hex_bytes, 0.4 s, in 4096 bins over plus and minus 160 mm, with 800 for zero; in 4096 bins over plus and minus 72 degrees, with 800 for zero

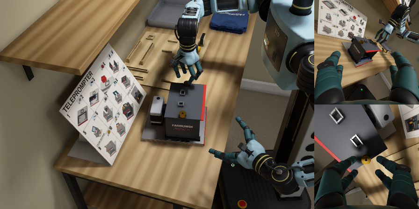R 75 830 1016, 0 100 0, -70 0 71, 42, tips 18 -29 131, 19 29 131, -19 29 131, -19 -29 131. L 184 811 673, -51 20 84, 66 -53 53, 112, tips 19 66 131, 19 -66 131, -19 -66 131, -19 66 131. Base. Camera 1024, -4 69 72, 100 5 0

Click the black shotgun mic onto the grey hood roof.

73A8B18117FC8016E59E2800800800800800800800800800800800800800800800800800800000800800800800800800800800800800800800800800800
